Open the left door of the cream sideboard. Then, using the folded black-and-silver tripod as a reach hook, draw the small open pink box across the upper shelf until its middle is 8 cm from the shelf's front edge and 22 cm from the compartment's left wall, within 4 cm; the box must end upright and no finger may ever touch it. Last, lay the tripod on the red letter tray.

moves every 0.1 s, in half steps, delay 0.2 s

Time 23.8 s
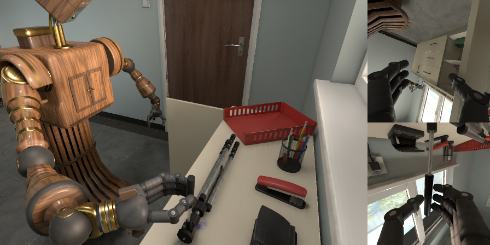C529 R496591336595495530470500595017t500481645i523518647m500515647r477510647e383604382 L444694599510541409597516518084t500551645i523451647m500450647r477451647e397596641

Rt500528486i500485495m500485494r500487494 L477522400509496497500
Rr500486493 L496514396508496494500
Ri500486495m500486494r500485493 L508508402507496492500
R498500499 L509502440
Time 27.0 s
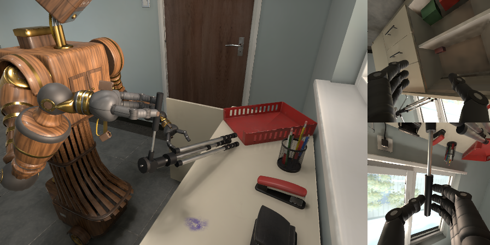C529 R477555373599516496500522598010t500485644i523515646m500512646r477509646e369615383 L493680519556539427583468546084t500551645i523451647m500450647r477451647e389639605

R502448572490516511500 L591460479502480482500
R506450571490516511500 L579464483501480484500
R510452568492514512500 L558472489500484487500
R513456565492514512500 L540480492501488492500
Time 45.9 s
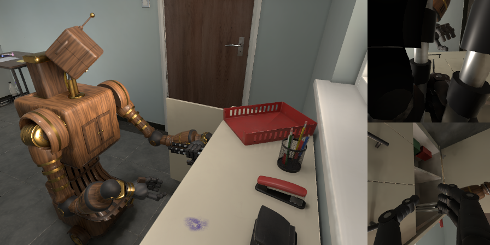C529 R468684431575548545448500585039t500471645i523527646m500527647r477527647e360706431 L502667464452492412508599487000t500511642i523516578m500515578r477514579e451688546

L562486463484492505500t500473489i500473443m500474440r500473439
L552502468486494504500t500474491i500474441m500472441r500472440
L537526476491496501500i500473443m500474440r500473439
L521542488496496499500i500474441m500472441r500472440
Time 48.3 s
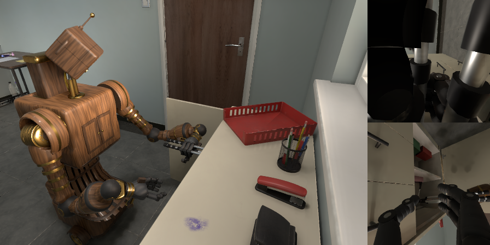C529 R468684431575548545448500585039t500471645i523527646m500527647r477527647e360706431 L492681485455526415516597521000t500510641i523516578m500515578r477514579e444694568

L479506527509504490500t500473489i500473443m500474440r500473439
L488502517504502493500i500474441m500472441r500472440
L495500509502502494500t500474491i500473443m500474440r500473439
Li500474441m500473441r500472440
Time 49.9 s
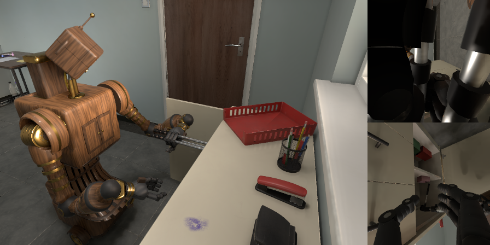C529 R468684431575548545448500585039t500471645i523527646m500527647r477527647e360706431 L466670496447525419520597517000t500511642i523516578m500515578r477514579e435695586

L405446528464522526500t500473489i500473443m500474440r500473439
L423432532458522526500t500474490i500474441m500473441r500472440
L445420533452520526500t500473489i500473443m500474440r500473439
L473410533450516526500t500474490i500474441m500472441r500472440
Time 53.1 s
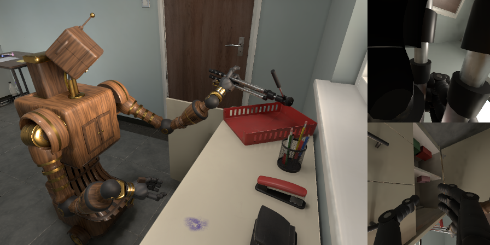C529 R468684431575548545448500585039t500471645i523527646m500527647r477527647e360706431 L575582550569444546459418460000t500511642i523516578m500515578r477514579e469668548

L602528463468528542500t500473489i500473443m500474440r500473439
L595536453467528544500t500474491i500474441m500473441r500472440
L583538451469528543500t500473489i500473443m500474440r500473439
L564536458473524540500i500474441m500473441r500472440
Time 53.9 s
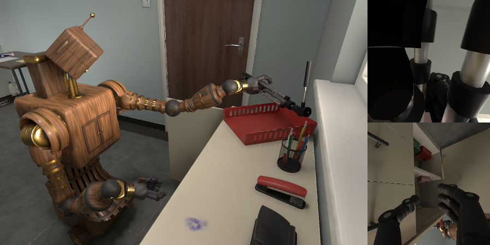C529 R468684431575548545448500585039t500471645i523527646m500527647r477527647e360706431 L612599534596506526506400501000t500510641i523516577m500515578r477514579e480632538

Li500473443m500474440r500473439
Lt500473489i500474441m500473441r500472440
Lt500473489i500473443m500474440r500473439
Lt500474490i500474441m500473441r500472440
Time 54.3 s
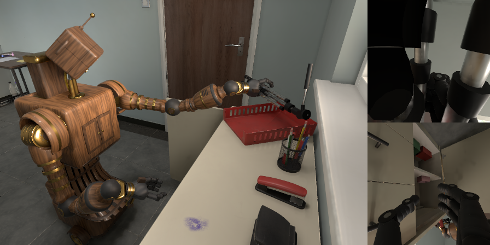C529 R468684431575548545448500585039t500471645i523527646m500527647r477527647e360706431 L613602533597510523509400503000t500511642i523516577m500515578r477514579e480631538

L500504500t500473489i500473443m500474440r500473439
L500520500497500501500t500474490i500474441m500473441r500472440
L498534499t500473489i500473443m500474440r500473439
L498538499t500474491i500474441m500473441r500472440
L500532500t500473489i500473443m500474440r500473439
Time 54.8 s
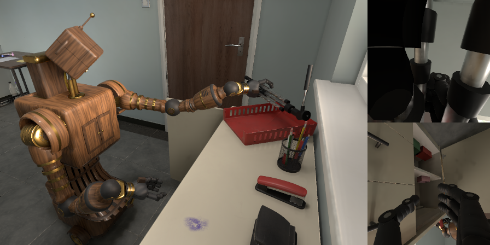C529 R468684431575548545448500585039t500471645i523527646m500527647r477527647e360706431 L613604533597510523509400503000t500510641i523516577m500515578r477514579e480632538

L500526500i500474441m500473441r500472440
L497520501t500474490i500473443m500474440r500473439
L497514501t500473489i500474441m500473441r500472440
L498504499i500473443m500474440r500473439
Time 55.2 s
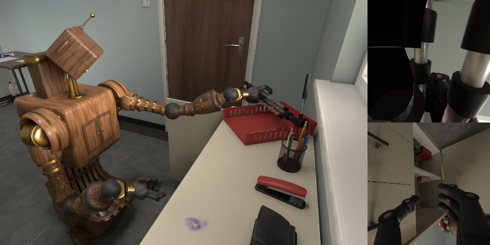C529 R468684431575548545448500585039t500471645i523527646m500527647r477527647e360706431 L614612533597510523509400503000t500510641i523516577m500515578r477514579e480638539

L500504500497500503500i500474441m500473441r500472440
Lt500474491i500473443m500474440r500473439
Li500474441m500473441r500472440
Lt500473489i500473443m500474440r500473439
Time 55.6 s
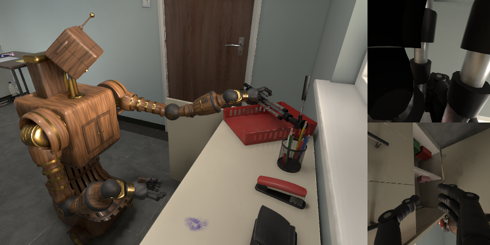C529 R468683431575548545448500585039t500471645i523527646m500527647r477527647e360706431 L613614533597510523510401503000t500510641i523516577m500515578r477514579e479639539

Lt500487496i500500448m500501445r500501443
Lt500505505i500517469m500521468r500521465
Lt500534510i500524517m500525516r500527512
Lt500547505i500486559m500489557r500491553
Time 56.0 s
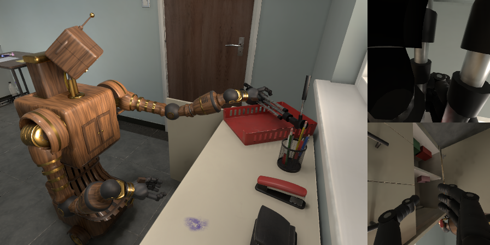C529 R468684431575548545448500585039t500471645i523527646m500527647r477527647e360706431 L613614533597511523511401504000t500514642i523518579m500518580r477517581e479638539

Lt500543497i500420563m500424563r500427560
Li500406539m500402537r500401536
L500502500t500517494i500419508m500415507r500412507
Lt500511496m500447489r500443488
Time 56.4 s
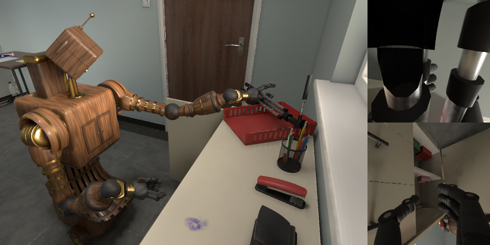C529 R468683431575548545448500585039t500471645i523527646m500527647r477527647e360706431 L613614533597511523511401504060t500565648i523486649m500488649r477490648e479638539

Lt500507497i500481494m500467485r500466485
Li500493497m500493496r500480489
L499496497500500500500t500498501m500506503
L499484497502500501500t500497501i500500501m500511505r500486492
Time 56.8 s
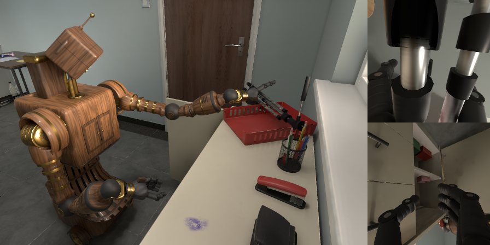C529 R468683431575548545448500585039t500471645i523527646m500527647r477527647e360706431 L613614533597511523510401504126t500579643i523427647m500415642r477422645e479639539

L491474495502500501500i500500501r500488494
L477470493t500498501r500493497
L460472487i500501500r500499500
L442474485
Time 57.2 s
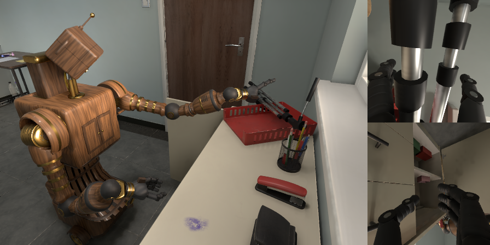C529 R468684431575548545448500585039t500471645i523527646m500527647r477527647e360706431 L612610533597509523509400503126t500577644i523425647m500425646r477411640e479638539

L426480482500500500500r500505502
L414482481r500511505
L412480480r500512506
L414470481r500510505
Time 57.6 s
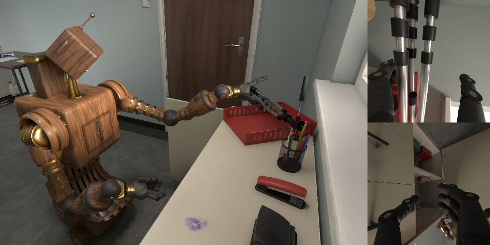C529 R468683431575548545448500585039t500471645i523527646m500527647r477527647e360706431 L598605529597510523509400503126t500576645i523426647m500426646r477414641e477648538

L427452485
L447428489r500503501
L466422493
L480436496
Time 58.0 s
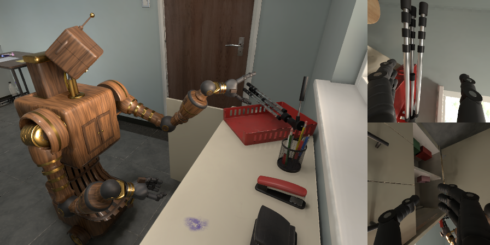C529 R468684431575548545448500585039t500471645i523527646m500527647r477527647e360706431 L581597525597510523509400503126t500576645i523426647m500426646r477425646e472656534

L490460499
L496484499
hold
L500500500
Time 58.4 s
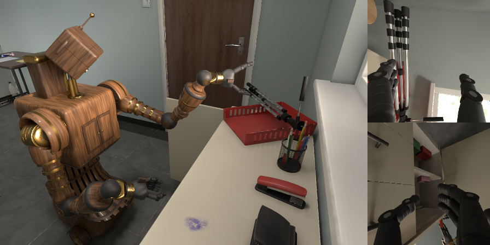C529 R468684431575548545448500585039t500471645i523527646m500527647r477527647e360706431 L577585524597510523509400503126t500576645i523426647m500426646r477426647e474649531

hold
L487494502
L463486503
L438476503
L418466505
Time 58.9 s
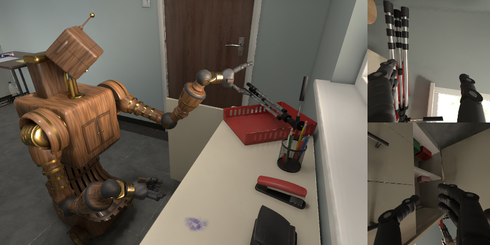C529 R468684431575548545448500585039t500471645i523527646m500527647r477527647e360706431 L576585524597510523509400503126t500576645i523426647m500426646r477426647e474649530

L416466507
L429472505
L455482504
L480492502
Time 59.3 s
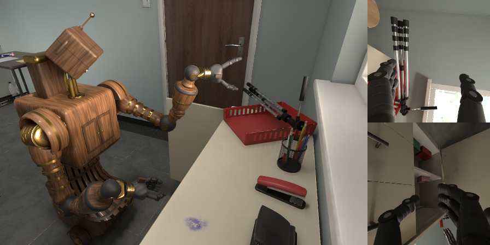C529 R468683431575548545448500585039t500471645i523527646m500527647r477527647e360706431 L560579525597510523509400503126t500576645i523426647m500426646r477426647e472651527

hold
hold
hold
hold
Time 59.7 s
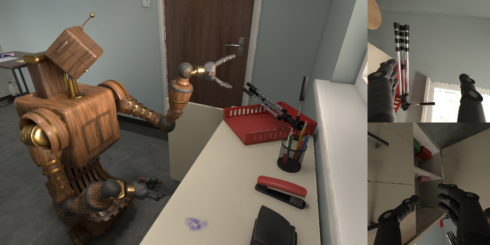C529 R468684431575548545448500585039t500471645i523527646m500527647r477527647e360706431 L554577526597510523509400503126t500576645i523426647m500426646r477426647e471651525

hold
hold
hold
hold
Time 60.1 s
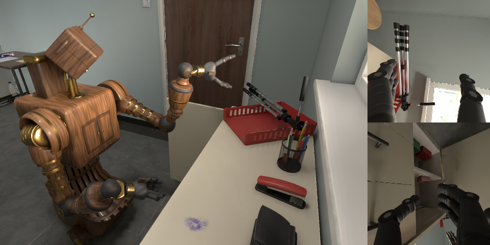C529 R468683431575548545448500585039t500471645i523527646m500527647r477527647e360706431 L555577526597510523509400503126t500576645i523426647m500426646r477426647e471651525

hold
hold
hold
hold
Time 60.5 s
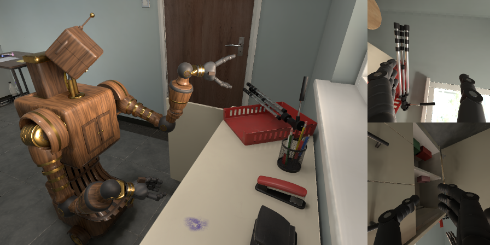C529 R468683431575548545448500585039t500471645i523527646m500527647r477527647e360706431 L555577526597510523509400503126t500576645i523426647m500426646r477426647e471651525

done
